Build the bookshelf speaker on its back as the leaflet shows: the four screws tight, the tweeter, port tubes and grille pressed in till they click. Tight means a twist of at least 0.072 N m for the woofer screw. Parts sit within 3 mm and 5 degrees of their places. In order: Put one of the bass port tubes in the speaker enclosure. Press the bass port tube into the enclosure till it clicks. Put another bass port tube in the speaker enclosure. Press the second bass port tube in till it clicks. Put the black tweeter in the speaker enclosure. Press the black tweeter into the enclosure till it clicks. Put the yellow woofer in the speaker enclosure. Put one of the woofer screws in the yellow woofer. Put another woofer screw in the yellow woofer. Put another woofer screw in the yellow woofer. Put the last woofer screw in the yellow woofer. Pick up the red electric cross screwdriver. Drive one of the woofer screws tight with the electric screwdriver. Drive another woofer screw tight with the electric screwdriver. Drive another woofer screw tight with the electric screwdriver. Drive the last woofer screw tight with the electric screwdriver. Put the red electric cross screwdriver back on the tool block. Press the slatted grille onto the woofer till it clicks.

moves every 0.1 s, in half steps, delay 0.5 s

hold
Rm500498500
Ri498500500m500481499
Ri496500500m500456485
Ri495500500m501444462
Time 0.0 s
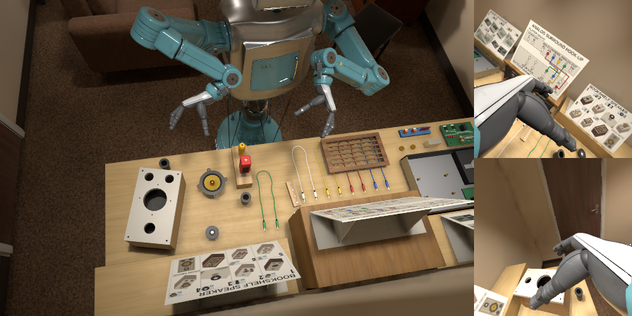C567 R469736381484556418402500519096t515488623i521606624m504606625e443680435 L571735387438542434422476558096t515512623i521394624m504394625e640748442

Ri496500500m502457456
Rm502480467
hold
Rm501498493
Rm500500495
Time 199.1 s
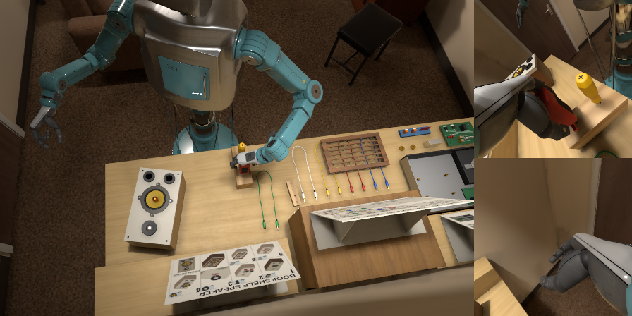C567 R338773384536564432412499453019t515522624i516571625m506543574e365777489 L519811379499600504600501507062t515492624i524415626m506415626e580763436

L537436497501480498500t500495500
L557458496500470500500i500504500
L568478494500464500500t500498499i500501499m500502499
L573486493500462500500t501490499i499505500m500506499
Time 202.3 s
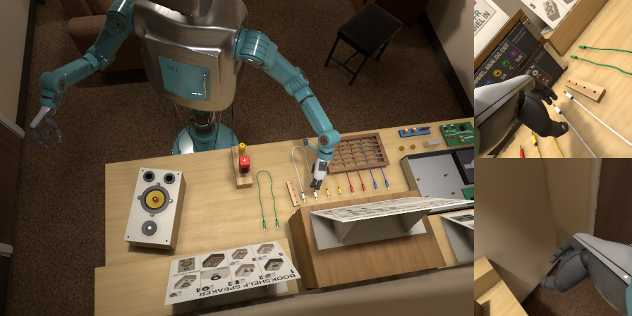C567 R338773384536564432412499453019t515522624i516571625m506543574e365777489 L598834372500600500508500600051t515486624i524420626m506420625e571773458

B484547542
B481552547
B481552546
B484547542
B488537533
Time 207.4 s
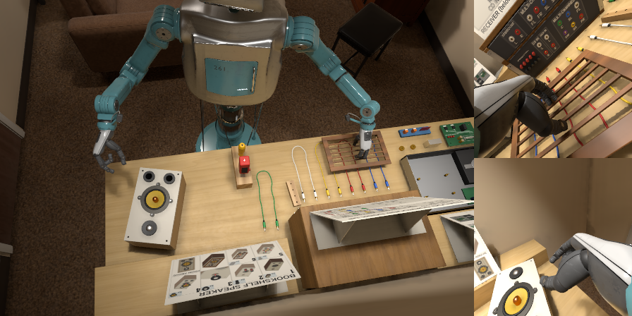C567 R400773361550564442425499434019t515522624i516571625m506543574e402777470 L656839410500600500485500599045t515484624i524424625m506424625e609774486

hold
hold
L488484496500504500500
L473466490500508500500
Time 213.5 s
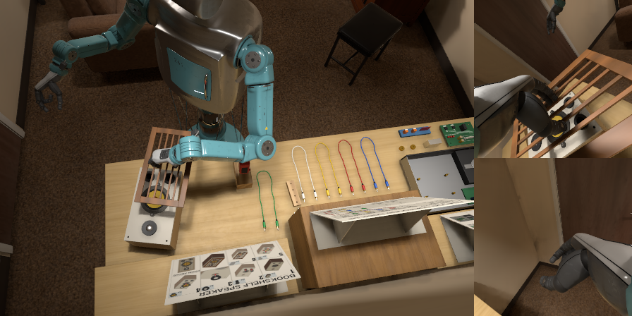C567 R330773422517564425403499477019t515522624i516571625m506543574e383777517 L445774364498600499600502491045t514484624i524425625m507424625e530760376

L492510487
L484522471
L472536453
L464546440
L458554431
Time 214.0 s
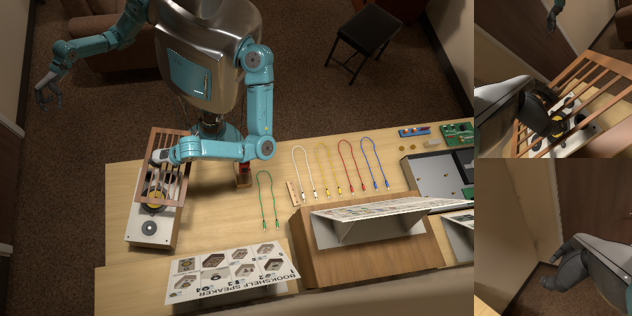C567 R330773422517564425403499477019t515522624i516571625m506543574e383777517 L445774364498600499600502491045t514484624i524424625m507424625e530760376

L456556427
L458556428
L460552435
L470538449
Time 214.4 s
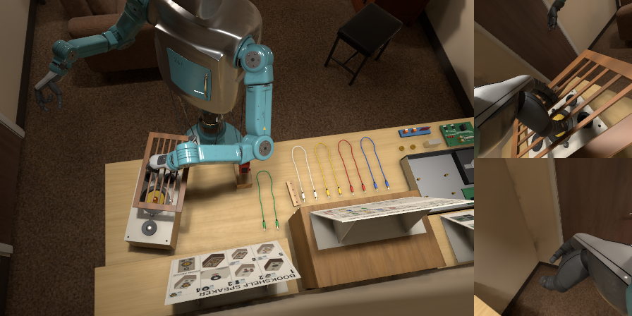C567 R330773422517564425403499477019t515522624i516571625m506543574e383777517 L442778358498600499600502491045t515484624i524424625m507424625e527760376

L480524466
L490512483
hold
L500498497t505458486m498522492
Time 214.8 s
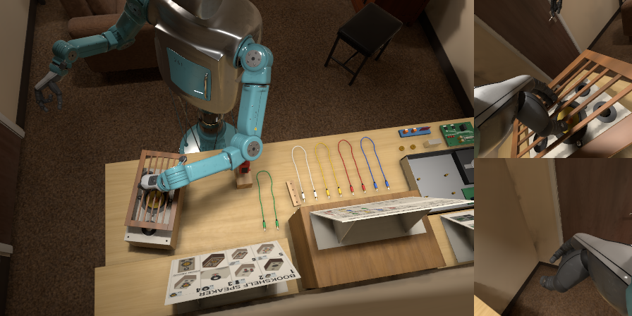C567 R330773422517564425403499477019t515522624i516571625m506543574e383778517 L432791342498600500600502491045t515484624i524424625m507424625e513757375

hold
hold
hold
hold
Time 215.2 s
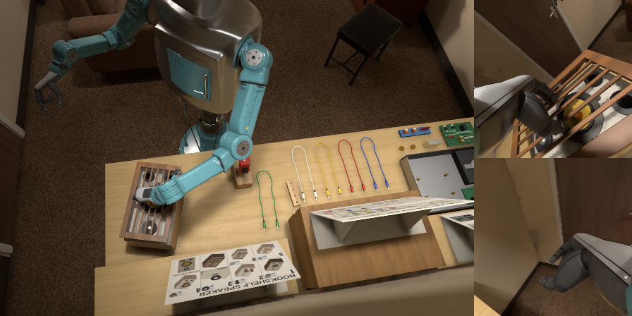C567 R330773422517564425403499477019t515522624i516571625m506543574e383777517 L429796336498600500600502491045t515484624i524424625m507424625e508755375

L499516502
L499532502498498499500
L499536502
L498528499
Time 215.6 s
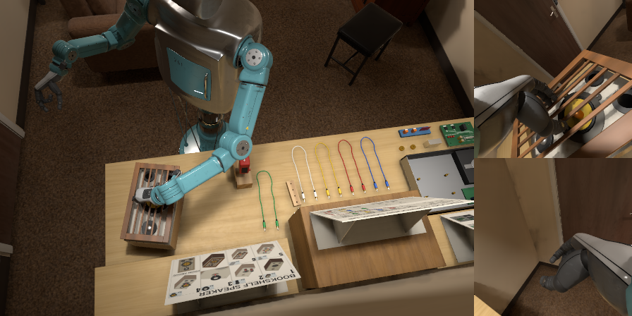C567 R330773422517564425403499477019t515522624i516571625m506543574e383777517 L428796336498600499600502491045t516484624i524424625m505425625e508755375

L500522500
L499518502
hold
hold
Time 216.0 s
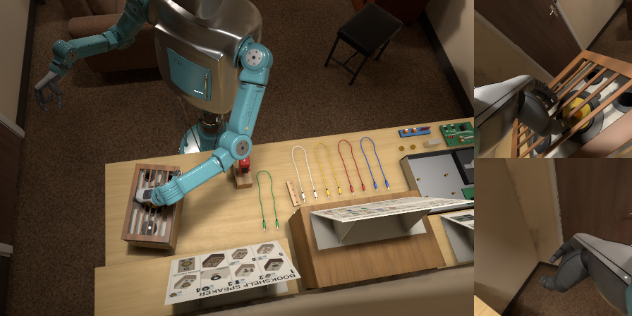C567 R330773422517564425403499477019t515522624i516571625m506543574e383777517 L428800336498600498600501491045t516484624i523424625m505425625e508756376

Lt503457485i499521495
hold
hold
L502500501
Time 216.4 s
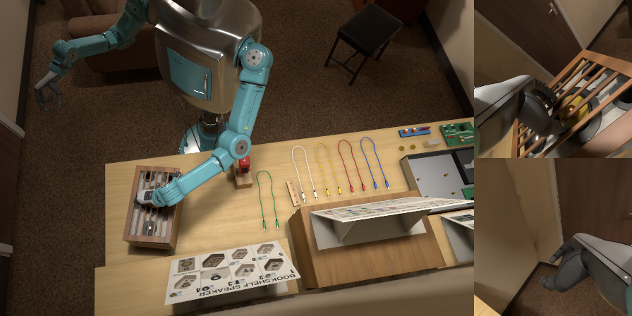C567 R330773422517564425403499477019t515522624i516571625m506543574e383777517 L428803336498600498600502492045t516484624i523424625m505425624e507757377

L502484501
L500470500
L500462500
L502476501
L500490500t502458486i498520495
hold
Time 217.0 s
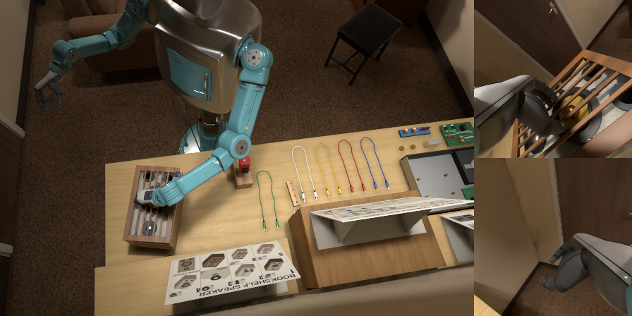C567 R330773422517564425403499477019t515522624i516571625m506543574e383778517 L428802336499600498600501492045t516484624i524425625m505425624e507757377

hold
hold
hold
hold
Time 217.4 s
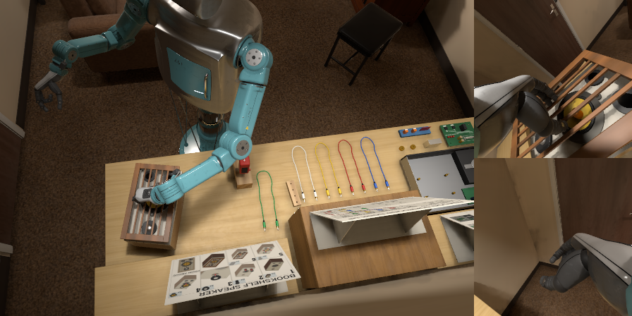C567 R330773422517564425403499477019t515522624i516571625m506543574e383777517 L428797336498600498600501492045t516484624i524425625m505425624e508755376

L500514500503502500500
L502528501
L500530503501502498500
L499524502
L500520500
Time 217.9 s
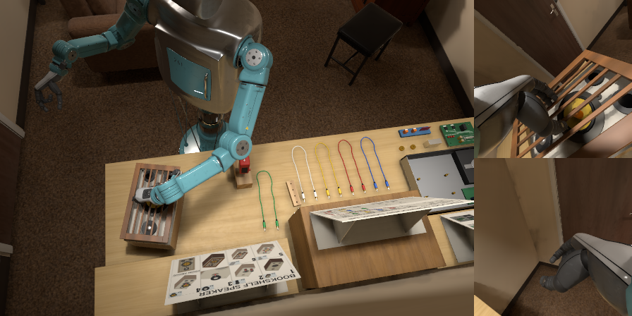C567 R330773422517564425403499477019t515522624i516571625m506543574e383777517 L428797336498600498600501492045t515484624i524425625m505425625e508755376

L502518501
L500510500
L500504500
hold
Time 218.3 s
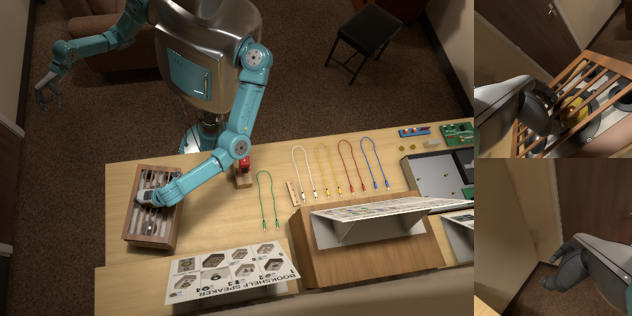C567 R330773422517564425403499477019t515522624i516571625m506543574e383777517 L428802336499600500600501490045t515484624i524425625m505425625e507756376

hold
L500510500
L500520500
L502528501
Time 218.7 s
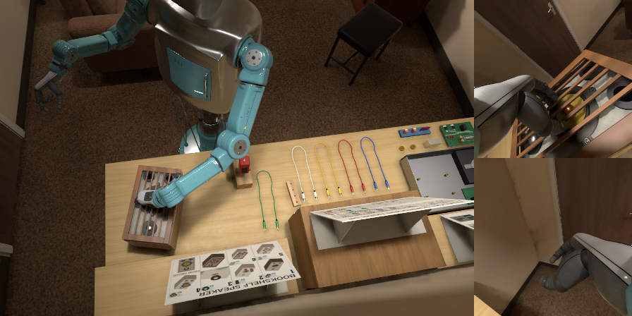C567 R330773422517564425403499477019t515522624i516571625m506543574e383777517 L428805336499600499600501490045t515484624i524425625m505425625e506757377

L502536501
L502536501t505457485i497520495m500520494
hold
Lt505454484i497520495
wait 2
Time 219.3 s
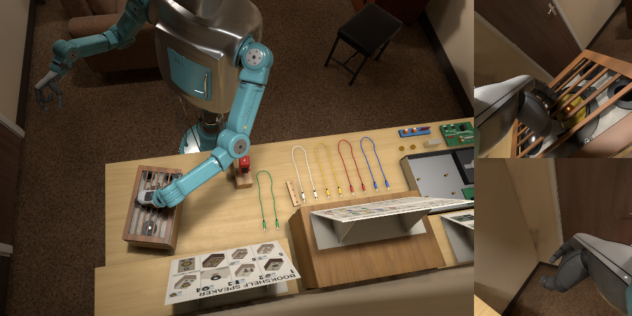C567 R330773422517564425403499477019t515522624i516571625m506543574e383777517 L428805336498600499600502490045t515485624i524425625m506425624e506757378

L502522501
L502512501
L502502501
L502494501
L502494501i498521495m500521493
hold
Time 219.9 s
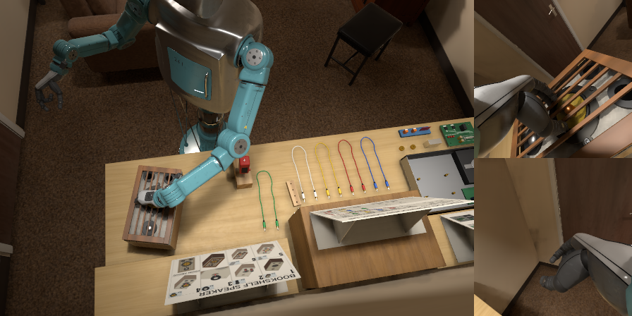C567 R330773422517564425403499477019t515522624i516571625m506543574e383778517 L428806336496600498599503490045t515485624i523426625m506426624e506757378

Lt505456485
hold
Lt504457486m499521493
hold
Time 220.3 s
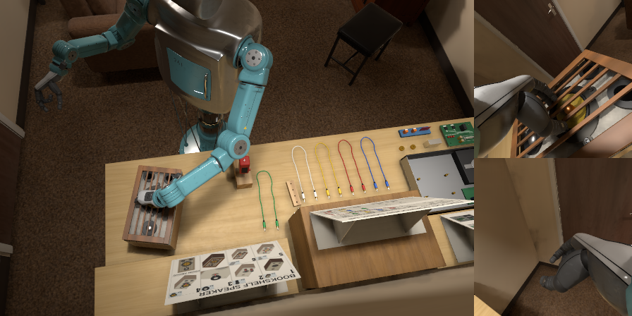C567 R330773422517564425403499477019t515522624i516571625m506543574e383778517 L428805336498600499600501490045t515485624i523425625m506425625e506757377

hold
Lt504459486i498520495m499520493
L500500500
hold
Lt503468492i499515497m499515496
Lt501489499i500505499m500505499
Lt500501500i500499500m500499500
Lt500501500i500499500
Lt500501500i500498500m500498500
Lt500502500i500498500m500497500
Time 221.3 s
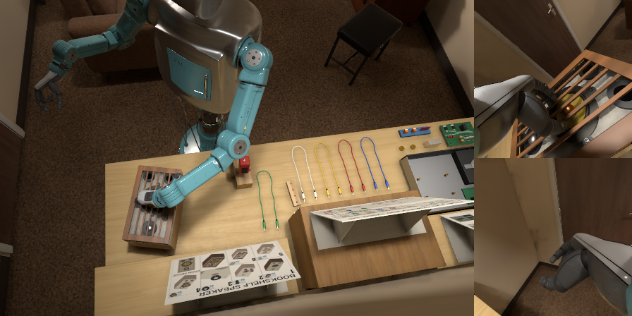C567 R330773422517564425403499477019t515522624i516571625m506543574e383777517 L428805336499600499599501490045t515485624i523424625m506425625e506757377

L500500500t500502499i500497500m500497500
L500488500m500496500
L500474500t500497500i500501500m500498501
L500460500t501494500i500503500m500503500
L500454500t501486499i500507499m500507499
L500460500t500499500i500501500m500501500
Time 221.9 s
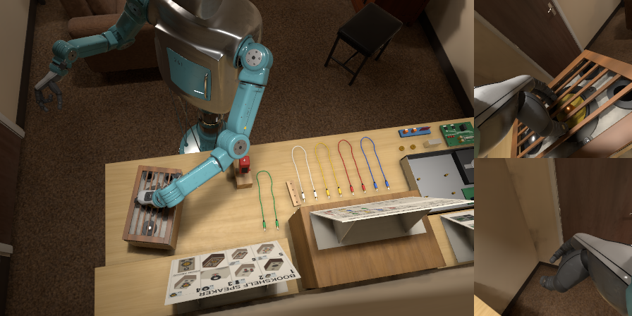C567 R330773422517564425403499477019t515522624i516571625m506543574e383777517 L428805336499600499600501490051t515488625i523421625m506423625e506757377

L500470500
L500484500
L500494500
hold
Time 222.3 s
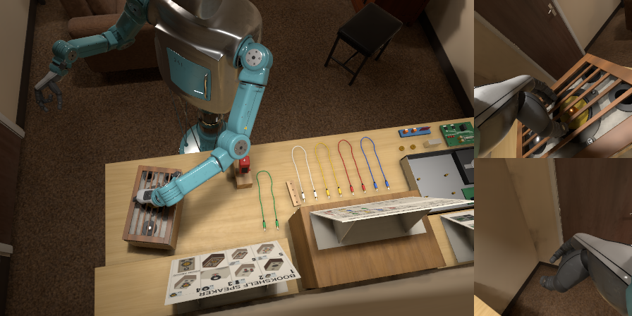C567 R330773422517564425403499477019t515522624i516571625m506543574e383777517 L428800336499600499600501490050t515486624i523421625m506420625e507756376

L500500500
hold
hold
hold
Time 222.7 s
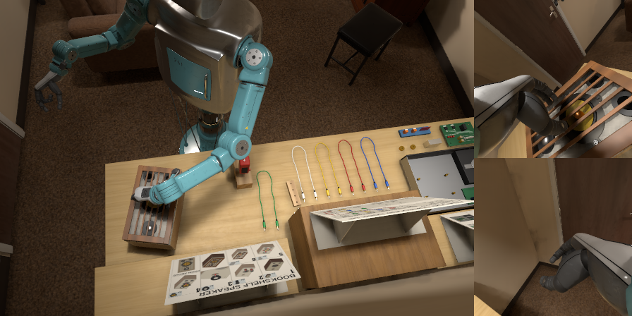C567 R330773422517564425403499477019t515522624i516571625m506543574e383777517 L428794336499600499600501490047t515484624i523422625m506422625e507754375

L503498500503494502500t500506500i500494500m500494500
L507496500505488506500t500512500i500488500m500489500
L512494501507480510500t500516500i500484500m500484500
L513492502511472513500t500518500i500483500m500482500
L513490502512468514500t501518499i500485500m500482500
L515490503514466515500
L515490503514466515500i500494499
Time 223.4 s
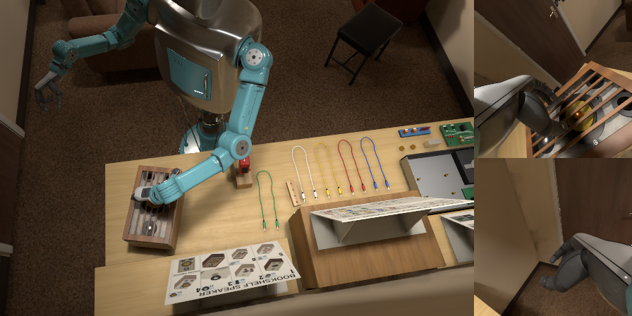C567 R330773422517564425403499477019t515522624i516571625m506543574e383777517 L428793336499600500600501492049t515485624i523421625m506421625e508754375

L518490503514466515500i500497499
L516490502512468514500
L516490502512468514500
L515490503514466515500
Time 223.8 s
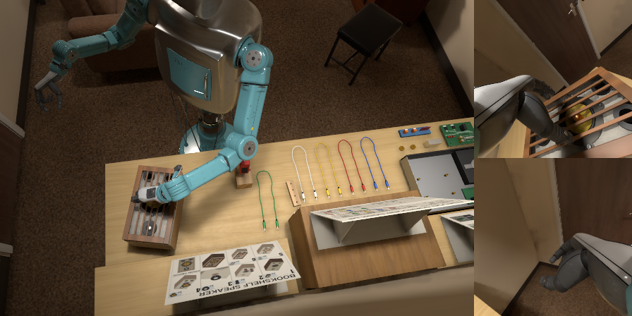C567 R330773422517564425403499477019t515522624i516571625m506543574e383777517 L431792337490599506599509510091t515506624i524401626m506400626e514759377

L517492504514466515500
L517492504512466514500
L515490503512466514500
L515490503514466515500
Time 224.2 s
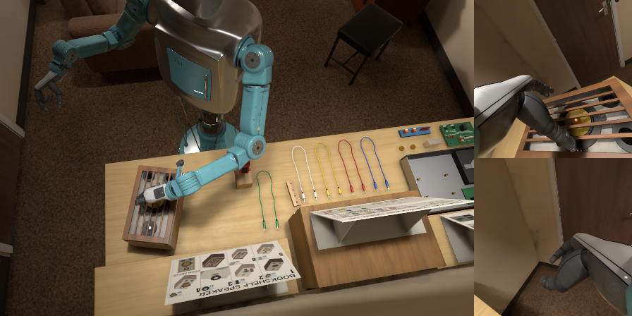C567 R330773422517564425403499477019t515522624i516571625m506543574e383777517 L434789337476596512591518538096t516512623i524396625m506394625e524766381

L515490506514468515500
L515492506512468514500
L514492505511470513500
L510494503507478510500
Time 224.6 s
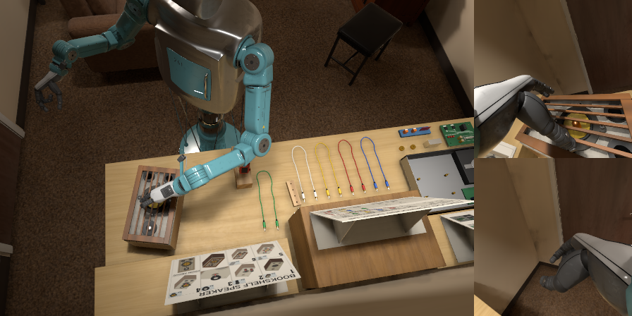C567 R330773422517564425403499477019t515522624i516571625m506543574e383777517 L436787338464592513578522558096t516512623i524397625m506394625e528770386

L506496502505484506500
hold
L502500501502498501500
hold
